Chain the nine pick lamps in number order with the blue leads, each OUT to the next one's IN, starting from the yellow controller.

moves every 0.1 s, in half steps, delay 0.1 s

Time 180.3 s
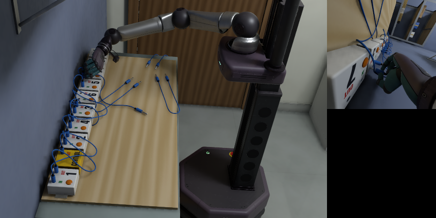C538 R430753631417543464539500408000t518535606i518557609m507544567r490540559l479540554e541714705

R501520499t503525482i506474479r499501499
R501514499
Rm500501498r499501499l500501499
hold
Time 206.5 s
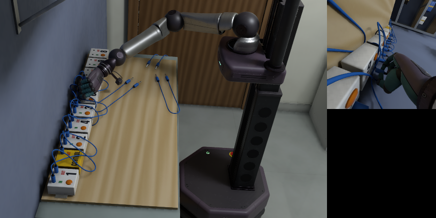C538 R429755598410541484518500402001t518535606i518558608m506545563r490543556l478542551e531711692

R501490501501500499500t500495501i499505500
R501480501500500497500t500494501i499506499m500499505r500498504l500498503
R501474501501500496500t500497500m500498507r500499503
R503474500501500496500t500500499i500502499m500498507r500498507l501498506
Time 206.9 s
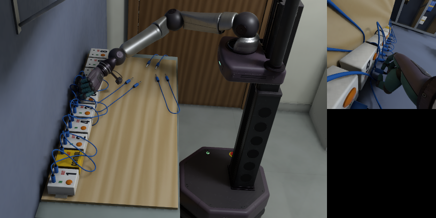C538 R429754598411542484518500402009t518530607i518563608m506545564r490543557l478542551e531709692

R503480500m500500506r500500504l501499503
Ri500499500m500500504r500500504
R501494501m500500503r500500502l500500502
Rr500500502
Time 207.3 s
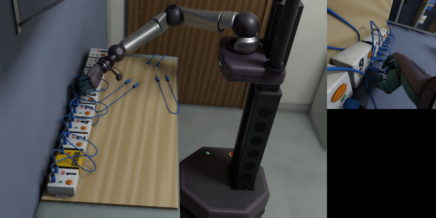C538 R429751598411543484518500402010t518530606i518565607m506543572r490541562l479540556e530704693

Rr500500502
Rr500499502l500500502
Rt500504500i501495500
hold
Rt500504500i501495500
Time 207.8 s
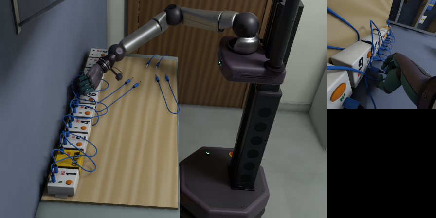C538 R429751598411544484518500402006t518532606i518562608m506543574r490540566l478539559e530704693

Ri500495500
Ri500495500
Rt499497500i500495500
Rt500496500i501495500
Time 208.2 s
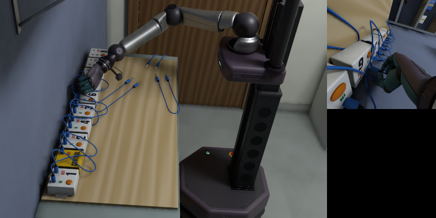C538 R429751598411544484518500402000t518535606i519556608m506543574r490540566l478539559e530704693

Rt500499500i500500499
Rt501508497i501494496m500500499r500500499l501500499
Rt502517492i503487490m500500497r500500497l501500498
Rt503524486i505480485l501500497
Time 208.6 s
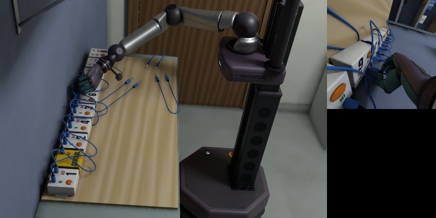C538 R429751598411544484518500402000t518536605i519554607m506543573r490540566l479539559e530704693

Rt503523484i505478482m500500497r500500497
Rt503523484m500500497r500500497l500500498
Rt503523484i506476481m500500497r500500497l500500498
Rt503523484i506476480m500500497r500500497l500500498
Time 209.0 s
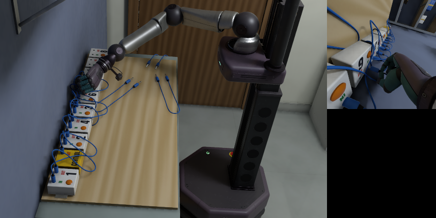C538 R428751598411543484518500402000t518539605i519554608m506543569r490540562l479540556e530704693

Rt503524483i506475479m500500497r500500497l501501498
R503504500
R503510500i507474478m500500497r500501497l500501498
R501518499
R501524499
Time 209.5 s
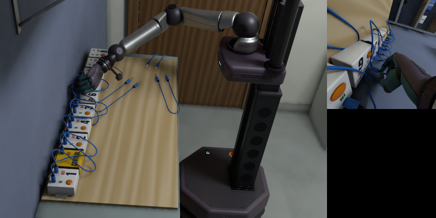C538 R429751598411543484518500402000t518539605i519554609m507543566r491540558l479541553e530704693

R503528500t504524482i507474477m500501498r499501499l500501499
R503530500
R503528500
Rm500501500r500502499l500500499
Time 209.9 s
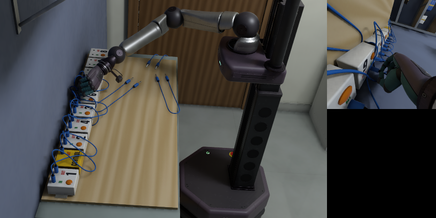C538 R429753598411543484518500402000t518539605i519554609m507544563r490541557l478541552e530707692

R501520499
hold
hold
R501508499
R501500499t503517490i505481485m500499502r500499502l500499501
